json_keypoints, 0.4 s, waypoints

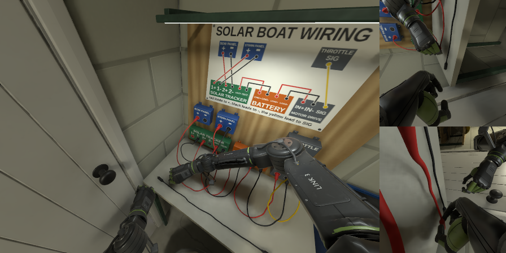R 475 73 18, 56 54 -64, -69 72 0, 3, tips 19 33 107, 18 57 109, 7 44 64, -10 41 57, -22 42 52. L 348 209 58, 44 64 -63, -82 57 0, 11, tips 17 -29 107, 17 -65 108, 6 -43 74, -10 -40 66, -21 -39 60. Base. Head -2 39. Camera 108 -2 644, 77 -3 -63, -3 -100 0
{"right": {"points": [408.6, 8.6, 94.2, 483.2, 64.6, 17.8, 467.5, 81.1, 17.9], "thumb": [18.8, 32.6, 106.8], "index": [18.3, 56.8, 109.0], "middle": [6.6, 44.0, 64.0], "ring": [-9.8, 41.3, 56.7], "little": [-21.6, 41.6, 51.7]}, "left": {"points": [295.8, 131.7, 133.8, 335.7, 217.2, 58.1, 360.9, 200.0, 58.0], "thumb": [17.4, -28.8, 106.5], "index": [17.4, -65.3, 107.8], "middle": [6.2, -43.3, 74.4], "ring": [-10.0, -40.2, 66.3], "little": [-21.3, -39.3, 59.9]}, "base": [0.0, 0.0, 0.000], "head": [-0.034, 0.682]}

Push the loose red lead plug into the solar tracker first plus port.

{"right": {"points": [414.5, 17.7, 138.4, 488.6, 74.3, 62.1, 474.9, 88.8, 62.2], "thumb": [16.8, 32.6, 104.8], "index": [19.3, 49.8, 105.0], "middle": [6.6, 44.7, 63.9], "ring": [-9.8, 43.3, 55.6], "little": [-21.8, 41.1, 51.9]}, "left": {"points": [295.6, 132.2, 133.9, 335.4, 217.8, 58.2, 360.8, 200.3, 58.1], "thumb": [17.3, -28.6, 106.6], "index": [17.3, -65.2, 107.5], "middle": [6.1, -42.7, 74.4], "ring": [-10.1, -39.6, 65.8], "little": [-21.0, -39.4, 60.0]}, "base": [0.2, 0.1, 0.000], "head": [-0.032, 0.681]}
